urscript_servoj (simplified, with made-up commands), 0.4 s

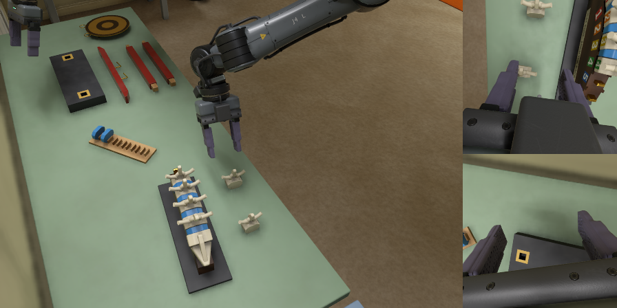R joints -32 11 26 124 -59 -57 -122, 302 -362 210, 41 0 -91, -16 -98 -7, 94. L joints 1 57 -50 116 -33 -76 145, 305 333 156, 30 36 -89, 78 -62 2, 55. Torso joints 786. Base. Camera 849 683 809, -59 -36 -72, -52 85 0
right: servoj([-0.5651, 0.1923, 0.4620, 2.1616, -1.0233, -0.9957, -2.1372])
right: rq_move(0)
left: servoj([0.0101, 0.9868, -0.8680, 2.0237, -0.5786, -1.3301, 2.5327])
left: rq_move(106)
set_torso([0.786])
set_base([0.000, 0.000, 0.0000])

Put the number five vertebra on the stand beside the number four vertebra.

right: servoj([-0.5652, 0.1925, 0.4628, 2.1631, -1.0263, -0.9967, -2.1344])
left: servoj([0.0786, 1.0272, -1.0774, 1.9274, -0.3673, -1.2109, 2.4633])
left: rq_move(61)
set_base([0.000, 0.000, 0.0001])
